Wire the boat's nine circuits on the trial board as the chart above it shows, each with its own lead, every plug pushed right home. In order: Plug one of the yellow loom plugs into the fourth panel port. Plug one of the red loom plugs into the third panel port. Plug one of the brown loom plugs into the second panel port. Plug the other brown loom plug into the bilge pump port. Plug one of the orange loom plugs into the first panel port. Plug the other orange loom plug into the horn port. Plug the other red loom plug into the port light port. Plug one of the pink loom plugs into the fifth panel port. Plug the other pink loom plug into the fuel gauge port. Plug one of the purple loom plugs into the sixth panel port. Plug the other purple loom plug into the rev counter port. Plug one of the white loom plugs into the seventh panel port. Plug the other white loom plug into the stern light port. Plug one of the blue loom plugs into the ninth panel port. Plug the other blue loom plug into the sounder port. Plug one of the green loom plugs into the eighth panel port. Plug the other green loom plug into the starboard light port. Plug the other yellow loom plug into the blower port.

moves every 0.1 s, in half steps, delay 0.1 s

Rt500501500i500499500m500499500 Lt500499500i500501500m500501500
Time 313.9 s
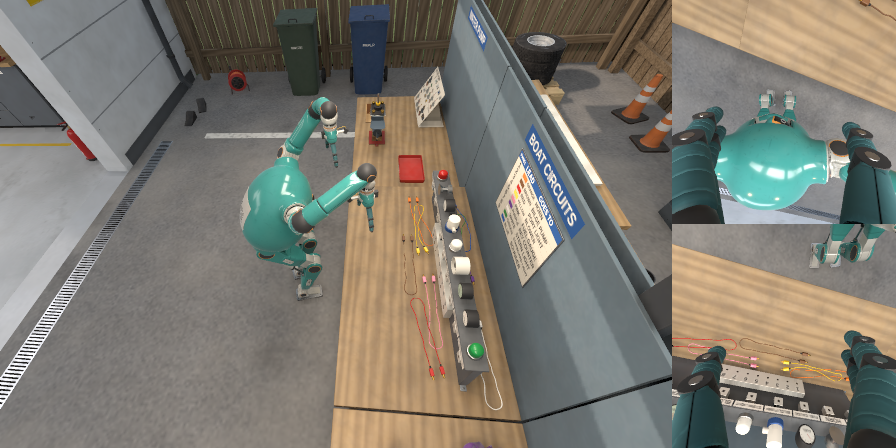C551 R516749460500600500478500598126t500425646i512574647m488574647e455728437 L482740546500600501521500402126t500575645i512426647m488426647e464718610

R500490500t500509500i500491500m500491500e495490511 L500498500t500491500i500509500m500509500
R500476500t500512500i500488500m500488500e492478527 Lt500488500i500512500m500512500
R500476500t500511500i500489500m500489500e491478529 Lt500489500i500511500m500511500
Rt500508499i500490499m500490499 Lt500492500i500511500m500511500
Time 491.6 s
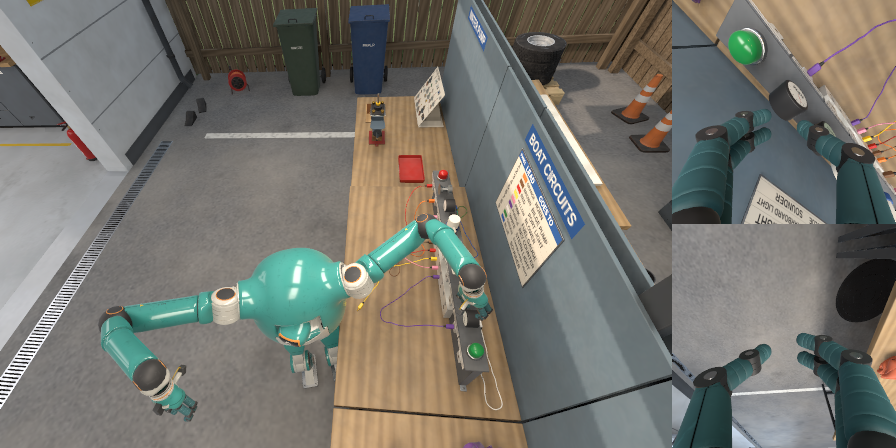C551 R367759285496598478599500483028t500477645i512522647m488522647e315725342 L605760360528596502427520565028t500523645i512478647m488478646e568730427

L583500554495422491500
L588504552495424491500
L597514548496426494500
L593542526498446499500
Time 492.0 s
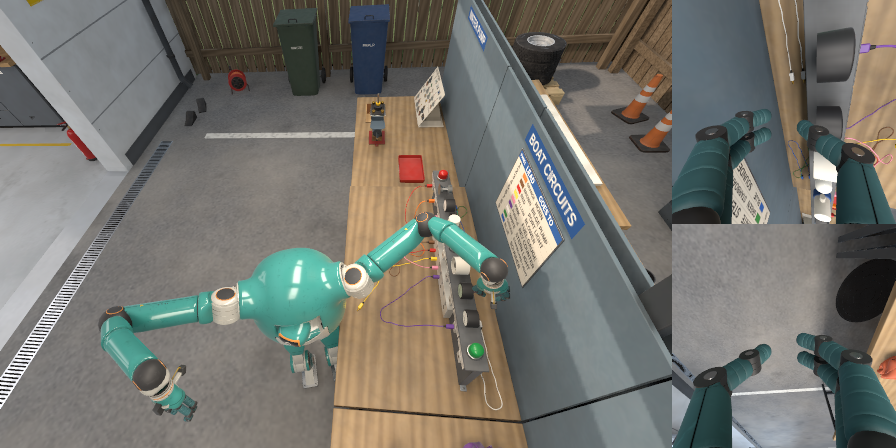C551 R367759285496598478599500483028t500477645i512522647m488522647e315725342 L625761372528595515404526515028t500523645i512478647m488478646e569727424

L583576506500470504500
L559602496503488512500
L534616493503498519500
L516620494501502518500
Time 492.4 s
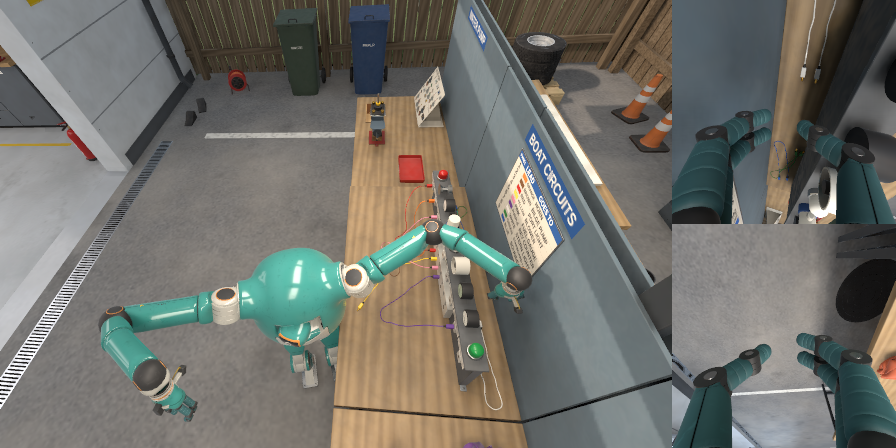C551 R367759285496598478599500483028t500477645i512522647m488522647e315725342 L638781373516597520401517500028t500523645i512478647m488478646e574728414

L505618498501502513500
L500614500500500511500
L496612498500500511500
L495606498500500509500
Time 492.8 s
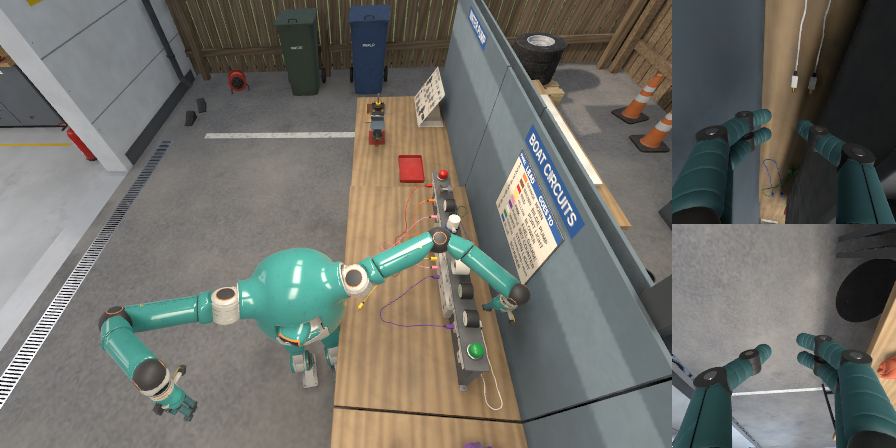C551 R367759285496597478599500483028t500477645i512522647m488522647e315725342 L638806373507598521400507501028t500523645i512478647m488478646e578730407

L494600499
L495592502499502502500
L495584502
L496564500
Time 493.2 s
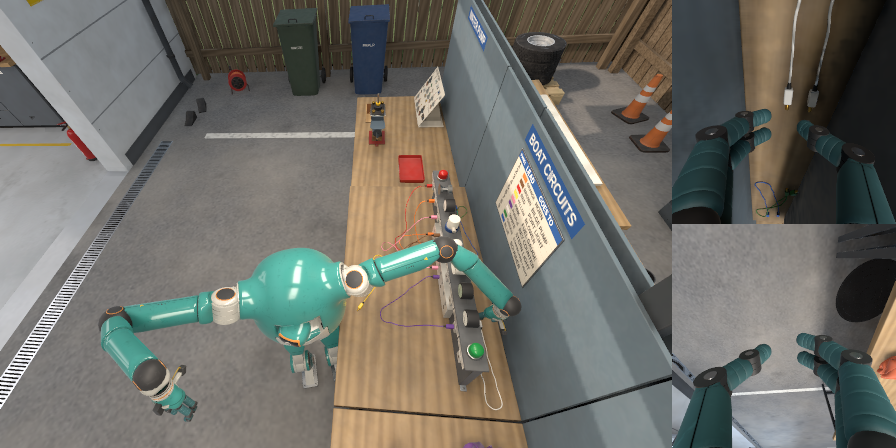C551 R367759285496598478599500483028t500477645i512522647m488522647e315725342 L636827373504598521400504501028t500523645i512478647m488478646e580733399

L498544499
L498524499
hold
hold
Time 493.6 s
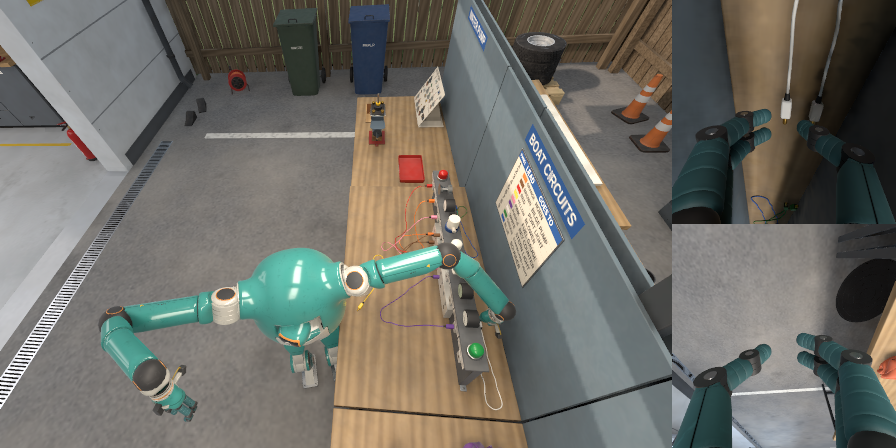C551 R367759285496598478599500483028t500477645i512522647m488522647e315725342 L636833373504598521400504501028t500523645i512478647m488478646e581734396

hold
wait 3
L500498500
hold
hold
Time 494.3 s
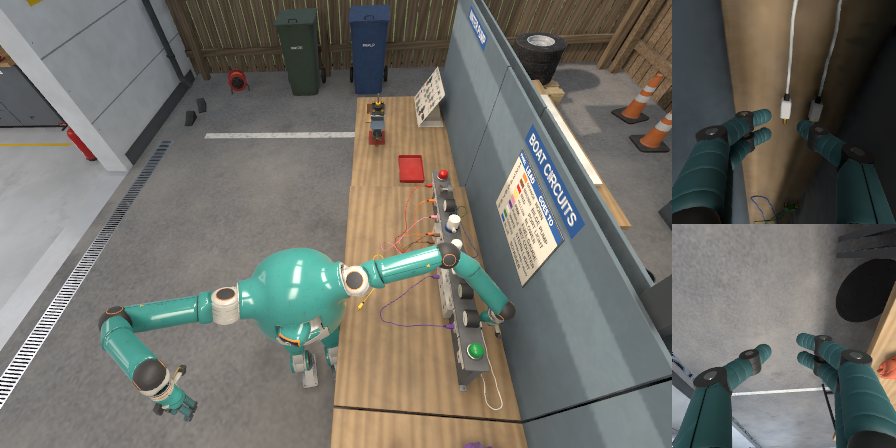C551 R367759285496598478599500483028t500477645i512522647m488522647e315725342 L636833373505598521400504502028t500523645i512478647m488478646e581734396

hold
L499520502500502500500t500498500i500502500m500501500
L500540504500504500500t500490497i500509497m500507498
L501544503500504500500t500497499i500503499m500502499
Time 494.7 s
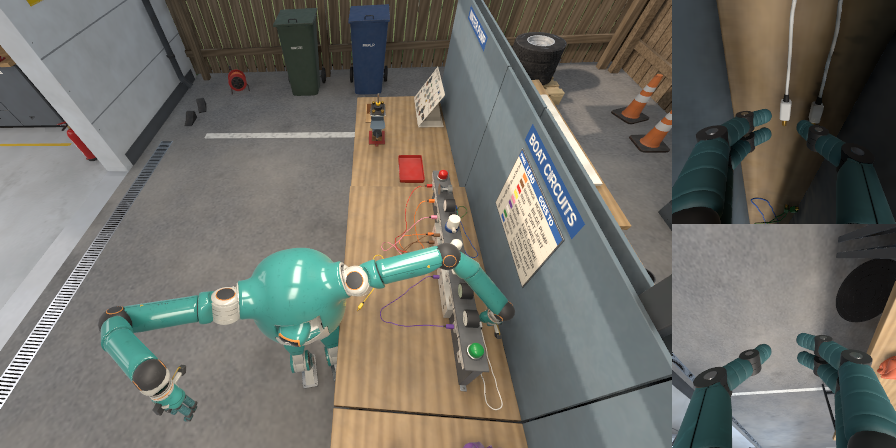C551 R367759285496598478599500483028t500477645i512522647m488522647e315725342 L636837373505598521400504503023t500520645i512481646m488480646e582735394

L502538501t500489496i500509497m500509497
L500530500t500503502i500497501m500498501
L499524502t500504502
L500514500t500507503i500495502m500496502
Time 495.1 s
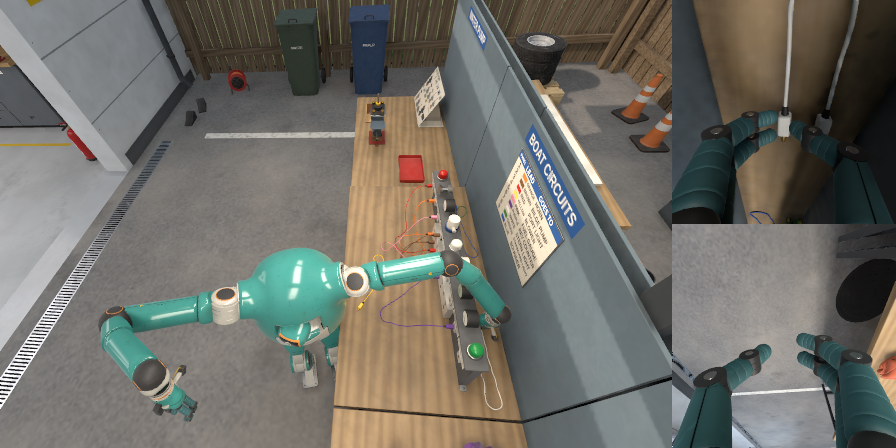C551 R367759285496598478599500483028t500477645i512522647m488522647e315725342 L636844373505598521400504504018t500518645i512483646m488482646e583738390

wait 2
Lt500504501i500496502
Lt500498501i500501501m500504500
L499502497t500497501i500502501
L500500496i500503501m500505500
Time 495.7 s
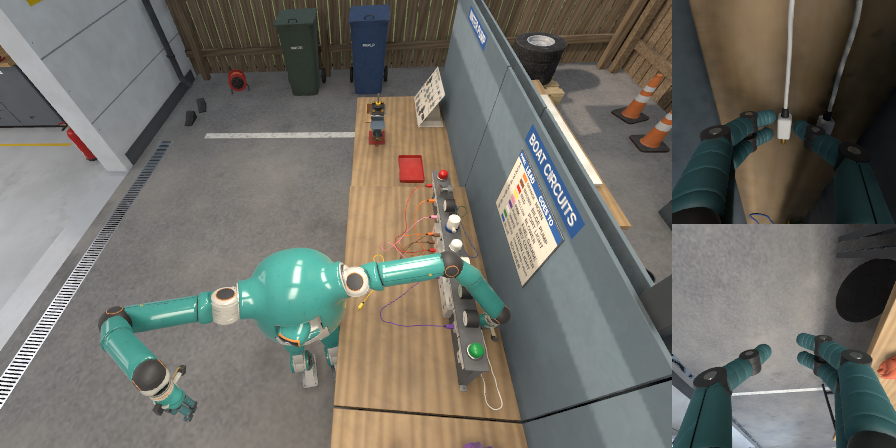C551 R367759285496598478599500483028t500477645i512522647m488522647e315725342 L636844373505598521400504504018t500518645i512483646m488482646e583738390

L500504496t500495500i500504500m500505500
L499506497t500494500i500504500m500505500
L497506497500502500500t500499500i500504500m500502500
Lt500495498i500503499m500504499
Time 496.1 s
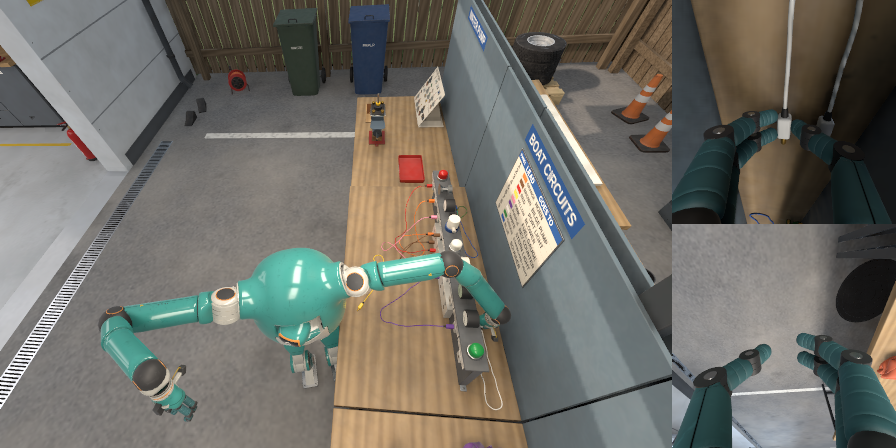C551 R367759285496598478599500483028t500477645i512522647m488522647e315725342 L636844373505598521400504504012t500515646i512485647m488486647e583738390

L499506497t500484492i500512495m500513494
L499502497t500474486i500519491m500520490
L498484499t500472484i500522490m500522489
L498462499
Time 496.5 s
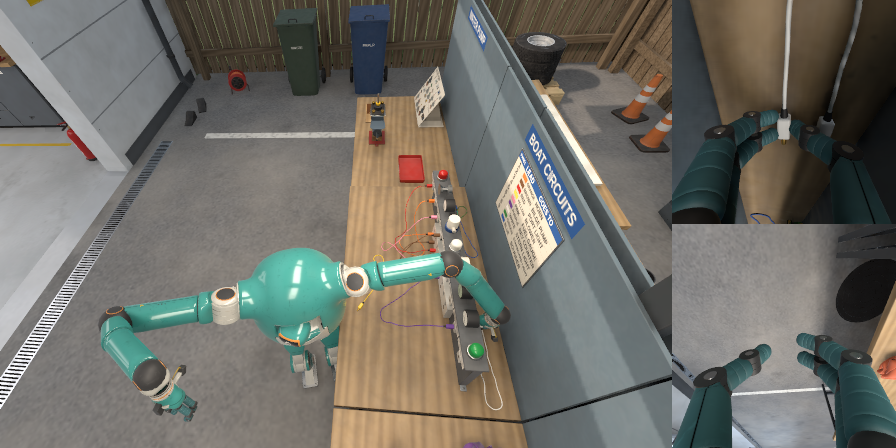C551 R367759285496598478599500483028t500477645i512522647m488522647e315725342 L636844373505598521400504505009t500513645i512487646m488487646e583738391

L500432500t500478489i500517493m500518492
L503412499t500481491i500514495m500515494
L504394500t500480490i500516494m500517493
L506386501501500498500t500477488i500518492m500519492
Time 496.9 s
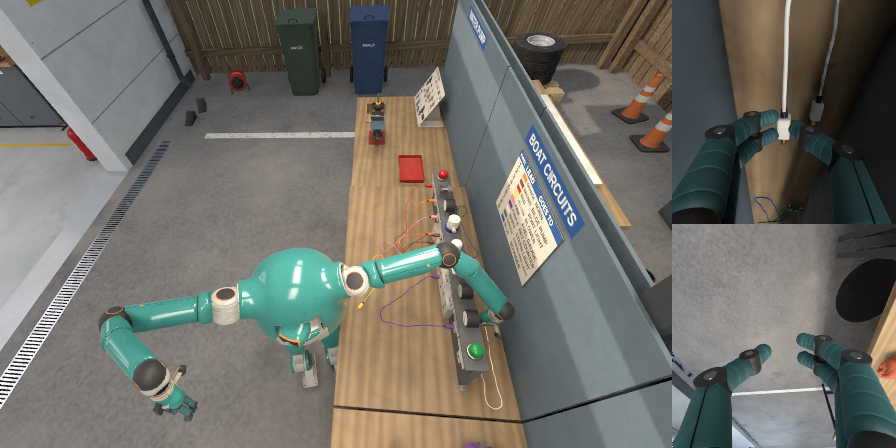C551 R367759285496597478599500483028t500477645i512522647m488522647e315725342 L636828373506598520400505505009t500513645i512486646m488487646e580732401

L506380501500500496500t500475486i500520491m500521490
L506378501501500494500t500473485i500521490m500522489
L504378500500500491500
L501380498499500488500
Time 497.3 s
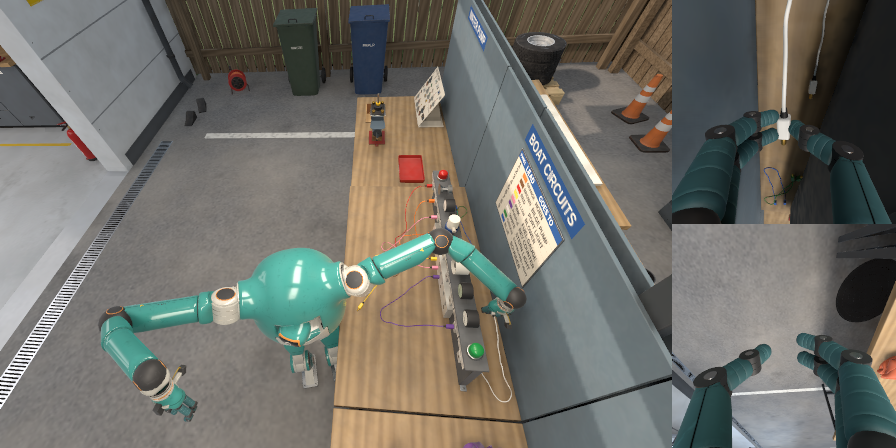C551 R367759285496598478599500483028t500477645i512522647m488522647e315725342 L638802373510598520401509505008t500513645i512487646m488487646e576727410

L494380499500500485500
L487378501499500482500
L483378499498500479500e481488533
L482378496498504475500e483492528
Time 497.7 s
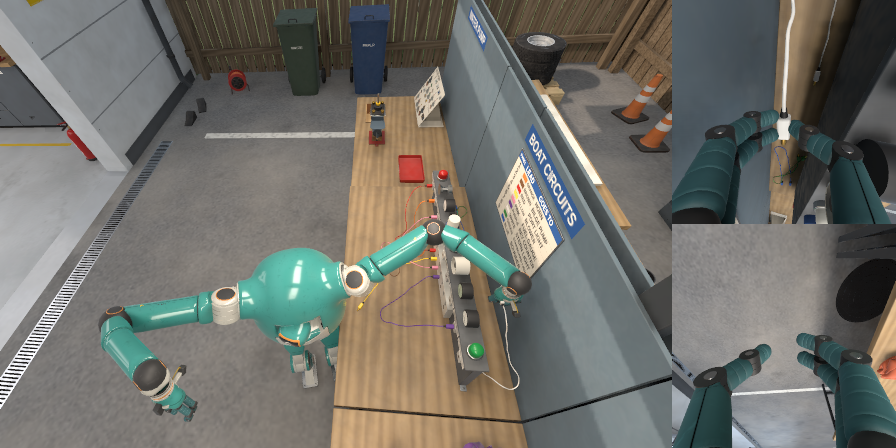C551 R367759285496598478599500483028t500477645i512522647m488522647e315725342 L637775373522596519402521504008t500513645i512487646m488487646e571724417

L485378489500508470500e486490518
L487376481503512464500e490488509
L490372474503516460500
L492374473502518457500
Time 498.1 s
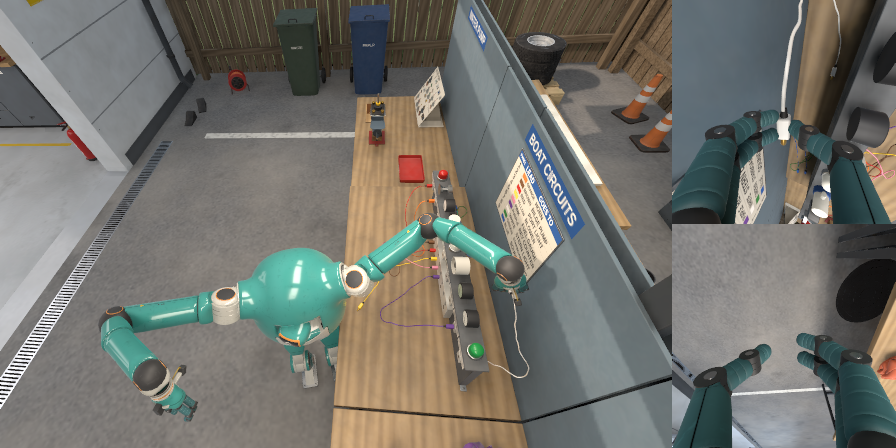C551 R367759285496597478599500483028t500477645i512522647m488522647e315725342 L634748370546588516411544511008t500513645i512487646m488487646e568721420

L493372471502520457500
L493374471503518458500
L491374470503518458500e506492481
L492376468502518455500
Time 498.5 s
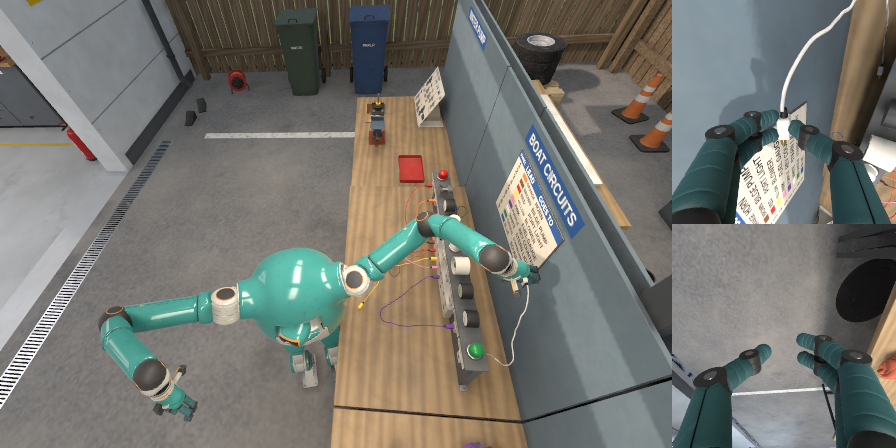C551 R367759285496598478599500483028t500477645i512522647m488522647e315725342 L633719364572568509432569523008t500513645i512487646m488487646e568719418

L493374471501518454500
L494374469502516455500
L494374469501514454500
L492376468500514452500
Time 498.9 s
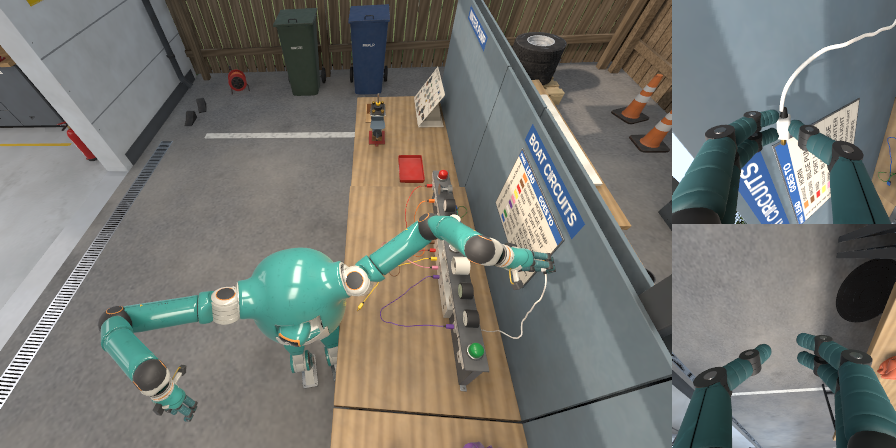C551 R367759285496598478599500483028t500477645i512522647m488522647e315725342 L632691358591542500460587530008t500513645i512487646m488487646e570716413

L492372468500514452500
L492372468500512452500
L493374466498512451500
L493372466496510450500
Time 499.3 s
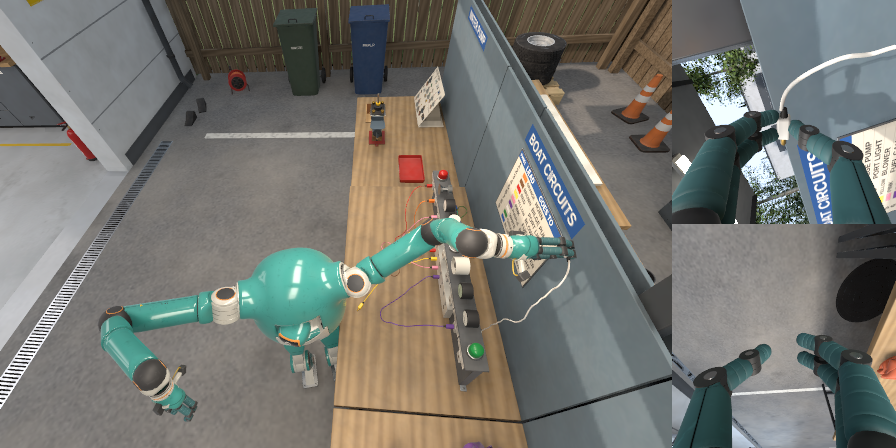C551 R367759285496598478599500483028t500477645i512522647m488522647e315725342 L631663352599509491495595531008t500513645i512487646m488487646e570714406

L493372466496510450500
L491374465497510448500
L491374465495510447500
L494376464494510449500
